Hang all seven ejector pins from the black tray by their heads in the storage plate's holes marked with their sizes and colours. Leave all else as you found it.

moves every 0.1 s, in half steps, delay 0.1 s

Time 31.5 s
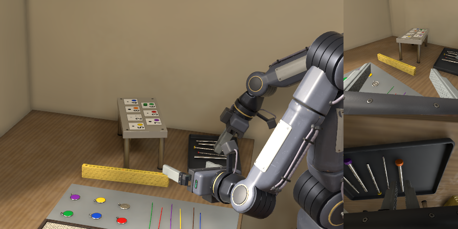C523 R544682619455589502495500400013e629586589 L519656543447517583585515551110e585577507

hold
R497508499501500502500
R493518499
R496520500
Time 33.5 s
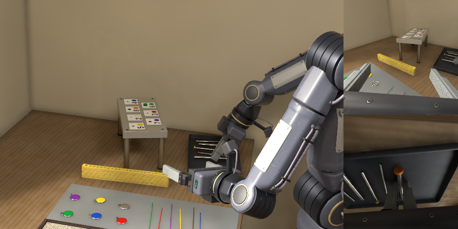C523 R543689619455589503495500400007e625588590 L519656543447517583585515551110e585577507

R491444504503496503500
R484432507508488503500
R473422514521472504500
R463420516534456507500
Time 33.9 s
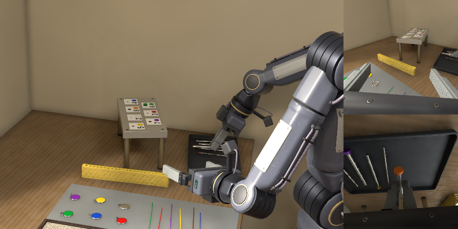C523 R541678620454589503499503400007e628586588 L519656543447517583585515551110e585577507

R462432517541448508500
R463444516543448507500
R463452516544448506500
R465454514546448506500
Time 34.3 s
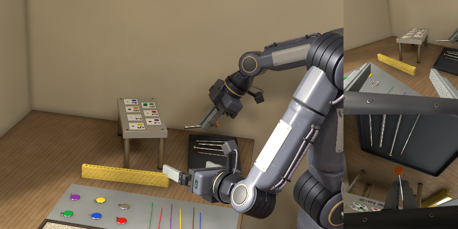C523 R532664624447585510532530410007e630585589 L519656543447517583585515551110e585577507

R466460513547450503500
R465462514549452502500
R465466514550452499500
R466468513550452499500
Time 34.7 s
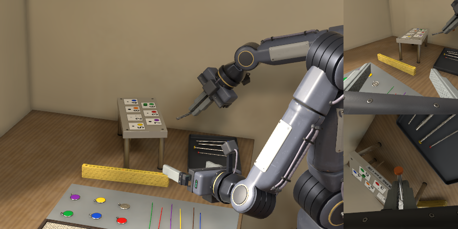C523 R525656626441579516557555439007e630585591 L519656543447517583585515551110e585577507

R466470513549454498500
R465470514551456497500
R462472513553456496500
R463472515555458495500
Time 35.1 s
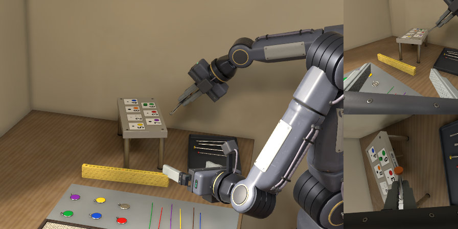C523 R516649629435572524572569491007e627587593 L519656543447517583585515551110e585577507

R465476514557460494500
R462476513558460492500
R459478512555462491500
R457480513555464491500
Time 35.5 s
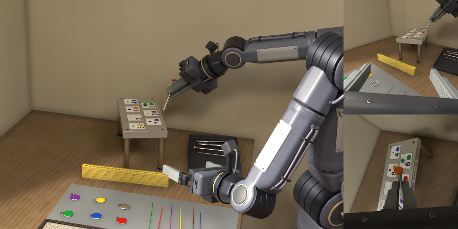C523 R507644632430564531570558541007e623590594 L519656543447517583585515551110e585577507

R454482514559464491500
R450486511559466489500
R442492513556470488500
R435498512552474488500
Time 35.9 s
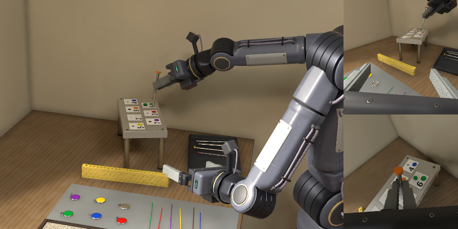C523 R497641635425555537558527577007e616595595 L519656543447517583584515551110e585577507

R436508509536482493500
R445516505519490498500
R461518502506496499500
R477514497
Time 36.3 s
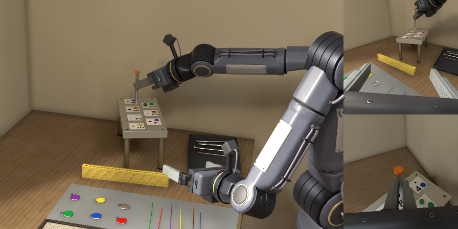C523 R485642637423549541548501588007e605606597 L519656543447517583584515551110e585577507

R490508498
R497502499501500502500
R503496501
hold
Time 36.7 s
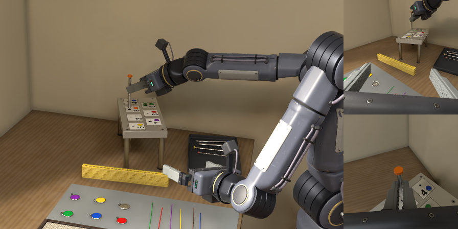C523 R479645637423549541547500588007e602610597 L519656543447517583585515551110e585577507

hold
R504500498
R504504498
R504504500
